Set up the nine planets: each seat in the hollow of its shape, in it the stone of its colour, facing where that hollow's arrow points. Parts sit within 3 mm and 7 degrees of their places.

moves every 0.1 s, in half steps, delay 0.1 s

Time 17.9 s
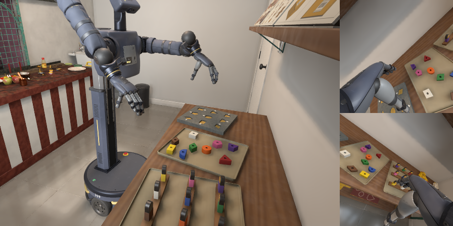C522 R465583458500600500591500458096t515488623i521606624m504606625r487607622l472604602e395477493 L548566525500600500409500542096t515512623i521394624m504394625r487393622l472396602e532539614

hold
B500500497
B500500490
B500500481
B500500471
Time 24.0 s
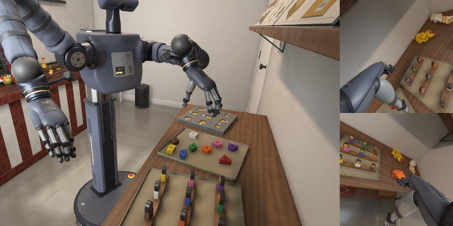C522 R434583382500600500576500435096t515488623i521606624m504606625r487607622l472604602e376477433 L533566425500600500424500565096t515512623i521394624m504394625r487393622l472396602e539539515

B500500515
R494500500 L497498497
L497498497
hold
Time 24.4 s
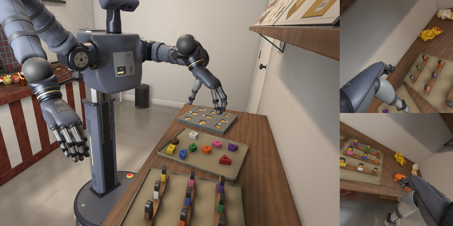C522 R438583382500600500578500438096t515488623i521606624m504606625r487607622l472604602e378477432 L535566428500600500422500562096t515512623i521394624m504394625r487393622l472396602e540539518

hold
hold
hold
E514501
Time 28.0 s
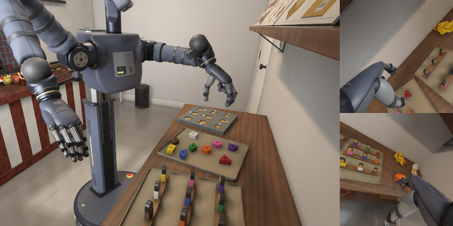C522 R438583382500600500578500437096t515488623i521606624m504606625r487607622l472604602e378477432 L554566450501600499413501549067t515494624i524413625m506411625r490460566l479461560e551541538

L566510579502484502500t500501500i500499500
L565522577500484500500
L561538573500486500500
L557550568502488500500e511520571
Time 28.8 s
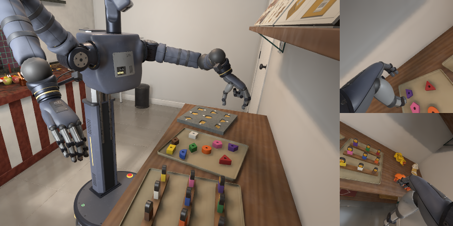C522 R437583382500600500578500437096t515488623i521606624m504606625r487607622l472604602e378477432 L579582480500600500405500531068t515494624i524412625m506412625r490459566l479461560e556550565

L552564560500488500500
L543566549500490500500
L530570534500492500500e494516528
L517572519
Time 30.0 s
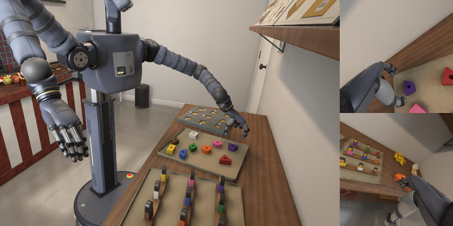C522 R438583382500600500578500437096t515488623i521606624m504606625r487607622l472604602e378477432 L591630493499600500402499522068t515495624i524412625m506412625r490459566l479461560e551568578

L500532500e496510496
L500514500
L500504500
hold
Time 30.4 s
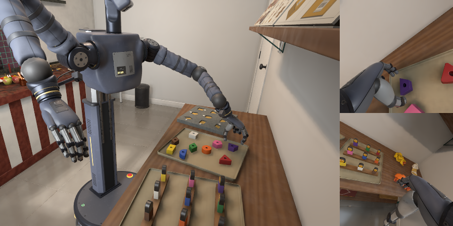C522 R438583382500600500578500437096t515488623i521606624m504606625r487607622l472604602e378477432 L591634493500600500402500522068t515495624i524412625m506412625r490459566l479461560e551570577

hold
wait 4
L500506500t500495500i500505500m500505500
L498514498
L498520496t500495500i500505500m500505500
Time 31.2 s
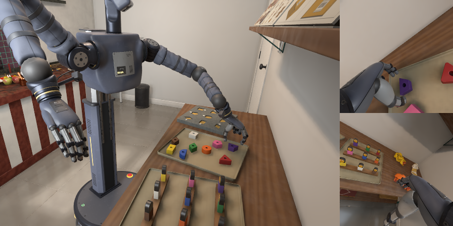C522 R437583382500600500578500437096t515488623i521606624m504606625r487607622l472604602e378477432 L591636493500600500402500522061t515491624i524416625m506415625r490459566l479461560e550570577

L498524498t500495500i500505500m500505500
L498522500t500496500i500505500m500505500
L500518500500500498500t500496500i500505500m500505500
L500512500t500496500i500505500m500505500
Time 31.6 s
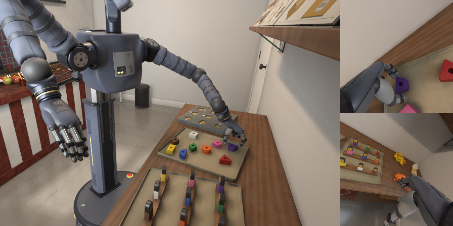C522 R438583382500600500578500437096t515488623i521606624m504606625r487607622l472604602e378477432 L591640493500600500402500522050t515486624i524421625m506421625r490459566l479461560e549573575

L500508500t500496500i500505500m500505500
L500504500t500496500i500505500m500505500
Lt500496500i499500500m500505500
Lt500496500i500499500m500505500
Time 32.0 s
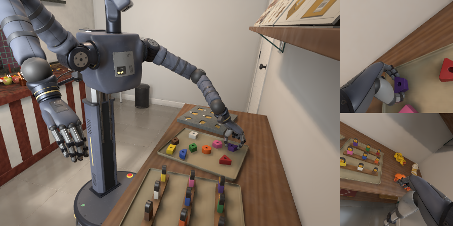C522 R438583382500600500578500437096t515488623i521606624m504606625r487607622l472604602e378477432 L591641493500600500402500522042t515483624i524426626m506426625r490459566l479461560e549573575

Lt500501500m500505500
Lm500506500
Lm500506500
Lm500506500
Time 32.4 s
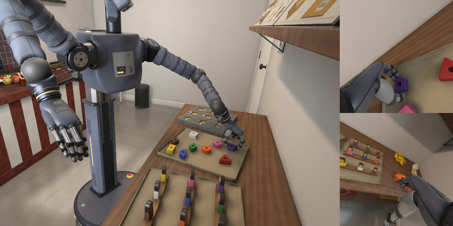C522 R438583382500600500578500437096t515488623i521606624m504606625r487607622l472604602e378477432 L591641493500600500402500522040t515484624i524424626m506432626r490459566l479461560e549573575

Lm500506499
Lm500507499
Lm500506499
Lm500506500
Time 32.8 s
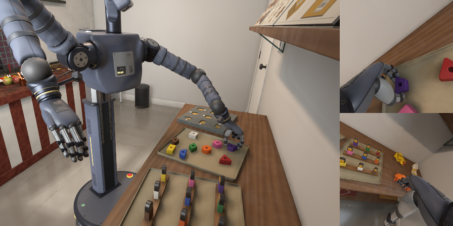C522 R438583382500600500578500437096t515488623i521606624m504606625r487607622l472604602e378477432 L591641493500600500402500522038t515485625i524424626m506439626r490459566l479461560e549573575

Lm500506500
Lm500506500
Lm500507499
Lm500507499
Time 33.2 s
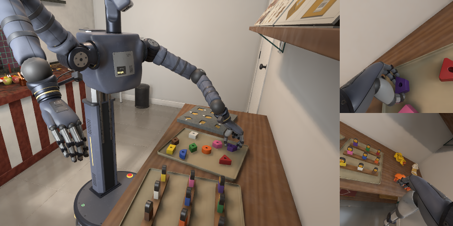C522 R438583382500600500578500437096t515488623i521606624m504606625r487607622l472604602e378477432 L591641493500600500402500522037t516485625i524424626m506443627r490459566l479461560e549573575

Lt500485498i499507499m500506496r500500499l500500499
Lt501472494i498513498m499510494r500500497l500500497
Lt503462489i498518496m499514491l501500497
Lt501472493i498515497m500510495r500500497
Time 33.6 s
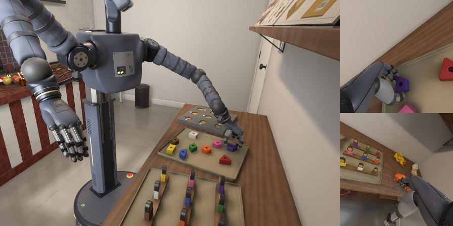C522 R437583382500600500578500437096t515488623i521606624m504606625r487607622l472604602e378477432 L591641493500600500402500522031t517481624i524424626m506447625r490460564l479461557e549573575

Lt500477495i498515497m500508496r500500497l501499498
Lt498482497i498511498m499506497r500500498l500500498
Lt499494499i499504500m499502499r500500501l500501500
L500498500t500501500i500499500m500499500l500501501
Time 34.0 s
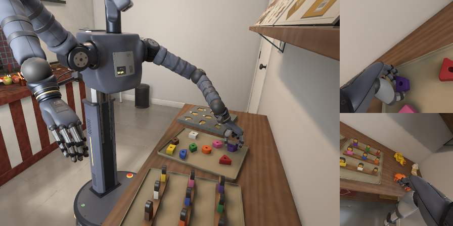C522 R437583382500600500578500437096t515488623i521606624m504606625r487607622l472604602e378477432 L591641493500600500402500522032t517482625i525424626m506446625r490460561l479461555e549573575

L500496500t500502500i500498500m500498500
L500494500t500503500i500497500m500496500
L500490500t500503500i500496500m500495500
L500484500t499510500i499489500m500480500r500500502l500500502
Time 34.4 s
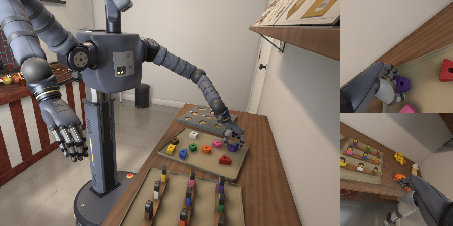C522 R438583382500600500578500437096t515488623i521606624m504606625r487607622l472604602e378477432 L591640493500600500402500522039t518485625i525420626m506442625r490460563l479461556e549573575

L500474502t498513500i499486500m500469500
L500470502500502502500t498509500i499491500m500474500r500500502
L500476500t498502500i500499500l500500502
L500486498i500504500r500500501
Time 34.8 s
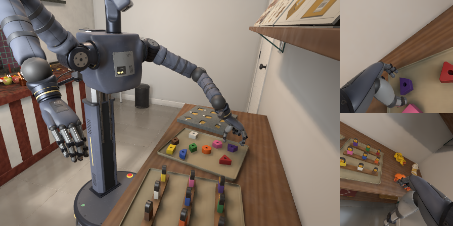C522 R437583382500600500578500437096t515488623i521606624m504606625r487607622l472604602e378477432 L591635493500600500403500523071t516496625i524408626m506413625r490460565l478461559e550571577

hold
Li500502499
hold
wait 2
L498506498t500497500i500505500m500504500
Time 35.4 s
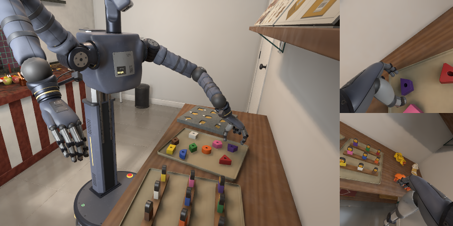C522 R437583382500600500578500437096t515488623i521606624m504606625r487607622l472604602e378477432 L591634493500600500403500523068t515495625i524412625m506412625r490460566l478461560e550570577

L496514494i500506500m500505500
L494522494t500497500i500506500m500505500
L496524496500498498500t500497500i500506500m500505500
L498522498t500497500i500505500m500505500e499504492
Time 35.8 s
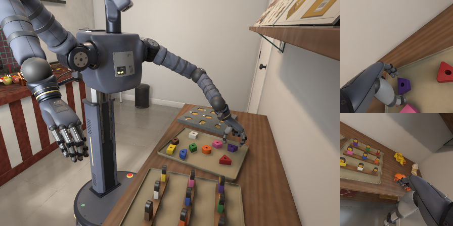C522 R437583382500600500578500437096t515488623i521606624m504606625r487607622l472604602e378477432 L590638492500600500403500522059t515492625i524418625m506417625r490460566l478461560e550572575

L498518498t500497500i500505500m500505500
L500512500t500496500i500505500m500505500
L500508500t500496500i500504500m500505500
L500504500t500496500i500499500m500505500
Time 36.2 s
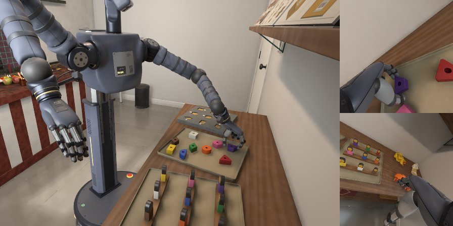C522 R438583382500600500578500437096t515488623i521606624m504606625r487607622l472604602e378477432 L590641491500600500402500522048t515487625i524425625m506424625r490460566l478461560e549573574

Lt500496500m500505500
Lt500495500m500505500
Lt500495500m500505500
Lt500495500m500505500
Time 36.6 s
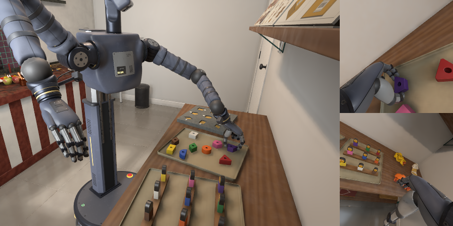C522 R438583382500600500578500437096t515488623i521606624m504606625r487607622l472604602e378477432 L590642491500600500402500522041t515482625i524423625m506430625r490460566l478461560e549573574

Lt500499500m500505500
Lm500505500
Lm500506499
Lm500506499
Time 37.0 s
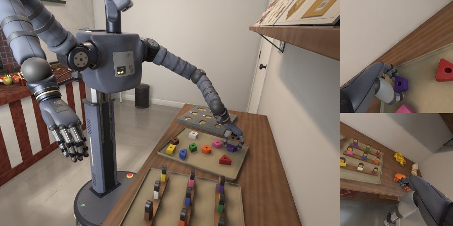C522 R438583382500600500578500437096t515488623i521606624m504606625r487607622l472604602e378477432 L590642491500600500402500522039t515482625i524422625m506435626r490460566l478461560e549573574

Lm500506499
Lm500505500
Lm500505500
Lm500506499
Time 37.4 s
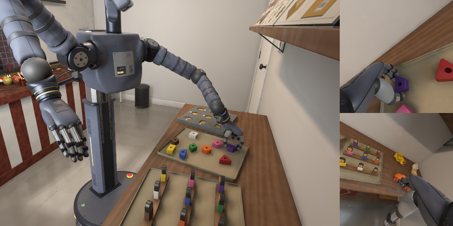C522 R438583382500600500578500437096t515488623i521606624m504606625r487607622l472604602e378477432 L590642491500600500402500522037t515483625i524422625m506439626r490460566l478461560e549573574

Lm500506499
Lm500506499
Lm500506499
Lm500506499
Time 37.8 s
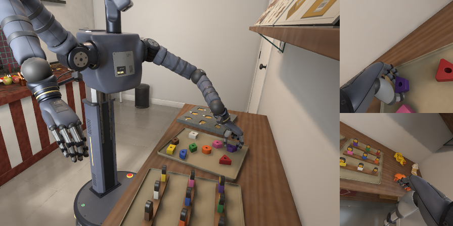C522 R438583382500600500578500437096t515488623i521606624m504606625r487607622l472604602e378477432 L590642491500600500402500522036t515484625i524422625m506443626r490460566l478461560e549573574

Lt500497499m500504499
Lt500484497i499506499m500506496r500500499l501500499
Lt501471493i499512499m499511494r500500497l501500497
Lt501474494r500500498l501500498
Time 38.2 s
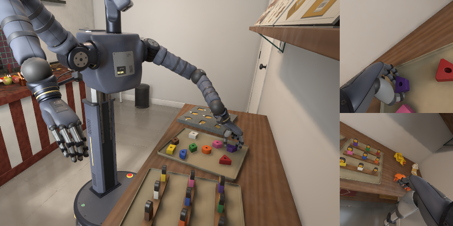C522 R438583382500600500578500437096t515488623i521606624m504606625r487607622l472604602e378477432 L590642491500600500402500522032t516481624i524422625m506446625r490460565l479461559e549573574

L500498500t500494499i499504499m500503499r500500501l500500501
Lt499505500i499500499m501497501
L502496500t499507500i499498499m501495501
L502494500t499507500i500497500m500494501
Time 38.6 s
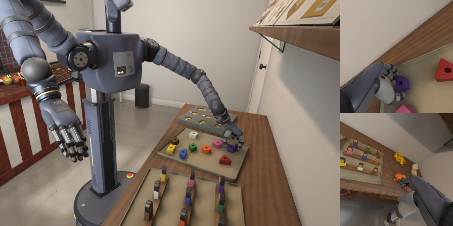C522 R438583382500600500578500437096t515488623i521606624m504606625r487607622l472604602e378477432 L590642491500600500402500522034t517483624i524421625m506446625r490460565l479461559e549573574

L500486500t499506500i500496500m500494500
L498478500500502500500t499511500i500489501m500482500
L500470500500508500500t499507500i500491500m500480500
L500470500500516500500t500502500i500496500m500480500
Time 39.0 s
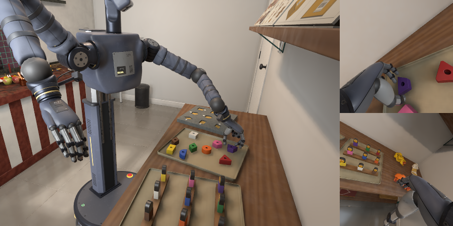C522 R437583382500600500578500437096t515488623i521606624m504606625r487607622l472604602e378477432 L590638491501600500403500523055t515492624i524413625m506432626r490460566l479461560e550572575

L500478500500532500500t500497500i500503500m500488500
L498490500500548502500i500505500
L500496500500560502500
L498498500500566500500e506474529
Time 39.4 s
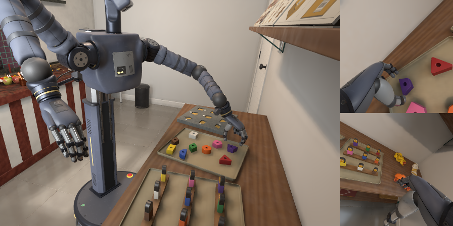C522 R437583382500600500578500437096t515488623i521606624m504606625r487607622l472604602e378477432 L590634491500600500417500556061t515491624i524415625m506416626r490460566l479461560e551567581

L498500500500566500500
L498500500500566502500
L500500498498564502500e508474501
L502498498498560500500
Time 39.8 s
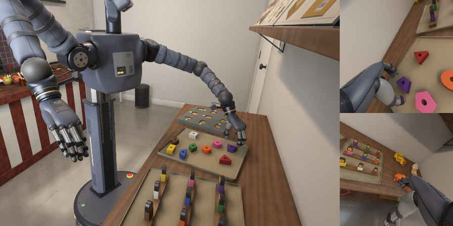C522 R437583382500600500578500437096t515488623i521606624m504606625r487607622l472604602e378477432 L589634491500600501449499586061t515491624i524415625m506416626r490460566l479461560e552563584

L500498500500558500500
L498500498500560500500
L498500498498564500500
L496500498498566500500
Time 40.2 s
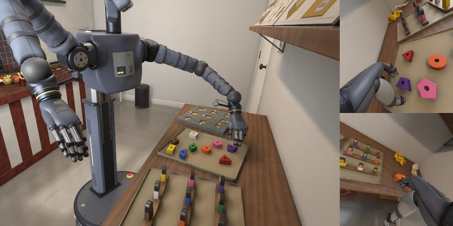C522 R437583382500600500578500437096t515488623i521606624m504606625r487607622l472604602e378477432 L589634490500600500492500600061t515491624i524415625m506416626r490460566l479461560e553562581

L498498498500566500500
L498498498500564500500
L498498498500554500500
L498500500500540500500
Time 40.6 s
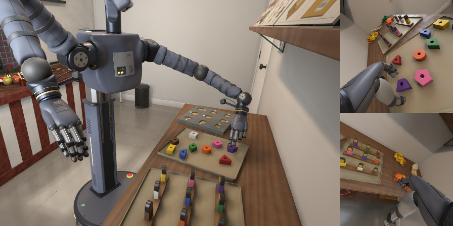C522 R438583382500600500578500437096t515488623i521606624m504606625r487607622l472604602e378477432 L589633490500600500539500592061t515491624i524415625m506416626r490460566l479461560e552566571

L500502500500526500500
L500504500500512500500
hold
hold
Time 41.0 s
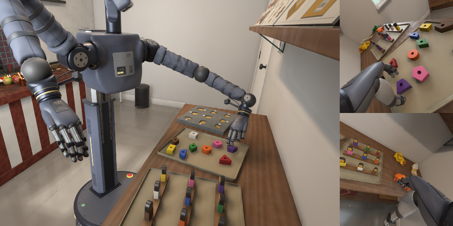C522 R438583382500600500578500437096t515488623i521606624m504606625r487607622l472604602e378477432 L589634490500600499554501584061t515491624i524415625m506416626r490460566l479461560e552567563

hold
hold
L502500500
hold
L500500500
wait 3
L498506498t500496500i500505500m500505499
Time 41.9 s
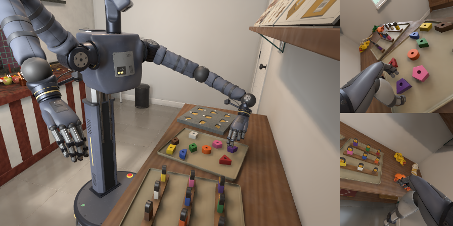C522 R437583382500600500578500437096t515488623i521606624m504606625r487607622l472604602e378477432 L589634490500600500553501585061t515491624i524415625m506416626r490460566l479461560e552567563

L498514494t500495500
L498522494t500495500i500505500m500505500
L498524496t500496500i500505500m500505500
L498522498t500496500i500505500
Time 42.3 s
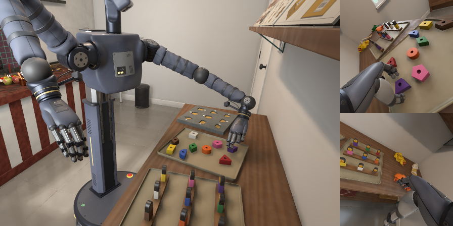C522 R438583382500600500578500437096t515488623i521606624m504606625r487607622l472604602e378477432 L588638489500600500553501585049t515486624i524421625m506422625r490460566l479461560e551569560

L498518498502500498500t500496500i500505500m500505500e499500490
L500514500t500496500i500505500m500505500
L502508500t500496500i500505500
L500504500t500496500i500505500m500505500
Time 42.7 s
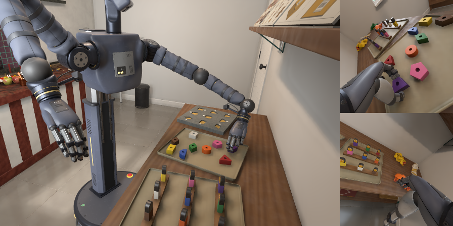C522 R437583382500600500578500437096t515488623i521606624m504606625r487607622l472604602e378477432 L588641489500600501553499585039t515481624i524427625m506428625r490460566l479461560e550569558

Lt500496500i500505500m500505500
Lt500496500i499505500m500505500
Lt500499500i499500500m501500500
Lt501486497i499505499m500505498r500500499l500500499
Lt502474493i499511497m500511496r500500497l501500497
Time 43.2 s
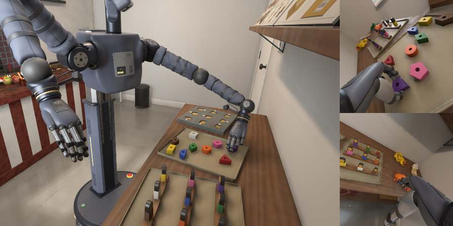C522 R437583382500600500578500437096t515488623i521606624m504606625r487607622l472604602e378477432 L588642489500600501553499585033t515479624i524431625m506431625r490460566l479461559e550569558

Lt503466488i498516495m499516493
L500490500t503468489i498516495r500500497l501499497
L500478502498498502500t503467488i498518494m499517493r500500497l501500497
L500462504498496502500i498518495
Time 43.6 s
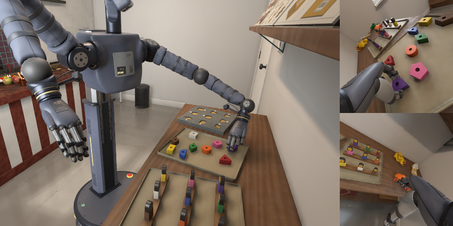C522 R438583382500600500578500437096t515488623i521606624m504606625r487607622l472604602e378477432 L589640489500600500553500585030t515476624i523431625m506432625r490460562l479461556e551568560

L501452510500494500500r500500497l500500498
L506458529500488500500r500500497l500500498
L510472551500480500500
L515484575500468500500r499499498l500499498e501482598
